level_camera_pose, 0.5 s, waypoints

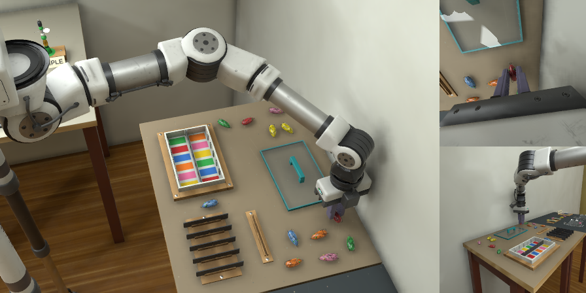R 274 1038 694, 1 100 0, 94 0 34, 16. Base. Camera 1071, 0 76 65, 100 0 0
R568760424501600500594500534016 B500500500

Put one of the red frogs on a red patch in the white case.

R552751430501600500600499496014
